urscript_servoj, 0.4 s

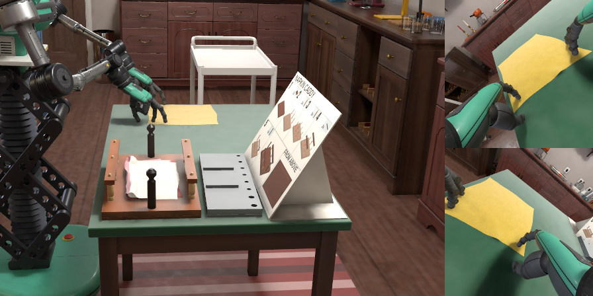R joints 22 13 -65 97 -9 -79 73, 362 47 775, -3 5 -100, 100 -8 -4, 58, tips 14 37 124, 22 88 125, 4 132 118, -10 38 59, -21 37 55. L joints 0 59 -36 114 20 -46 50, 364 247 775, -4 -4 -100, -100 8 4, 57, tips 12 -37 125, 21 -87 125, 4 -131 118, -10 -38 58, -21 -37 55. Torso joints 324. Base. Camera 371 -1967 1406, 13 93 -34, 99 -13 3
servoj([0.3820, 0.2306, -1.1373, 1.6892, -0.1502, -1.3851, 1.2717]) # right
rq_move(101) # right
set_thumb([0.014, 0.037, 0.124]) # right
set_index([0.022, 0.088, 0.125]) # right
set_middle([0.004, 0.132, 0.118]) # right
set_ring([-0.010, 0.038, 0.059]) # right
set_little([-0.021, 0.037, 0.055]) # right
servoj([0.0031, 1.0362, -0.6320, 1.9847, 0.3426, -0.7979, 0.8737]) # left
rq_move(103) # left
set_thumb([0.012, -0.037, 0.125]) # left
set_index([0.021, -0.087, 0.125]) # left
set_middle([0.004, -0.131, 0.118]) # left
set_ring([-0.010, -0.038, 0.058]) # left
set_little([-0.021, -0.037, 0.055]) # left
set_torso([0.324])
set_base([0.000, 0.000, 0.0000])

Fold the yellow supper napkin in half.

servoj([0.3915, 0.2285, -1.1273, 1.6984, -0.1247, -1.4070, 1.2446]) # right
rq_move(110) # right
set_index([0.021, 0.081, 0.125]) # right
servoj([0.0204, 1.0442, -0.6309, 1.9969, 0.3761, -0.8232, 0.8588]) # left
rq_move(111) # left
set_index([0.021, -0.081, 0.125]) # left
set_ring([-0.010, -0.038, 0.059]) # left
set_little([-0.020, -0.037, 0.055]) # left
set_base([0.000, 0.000, -0.0001])
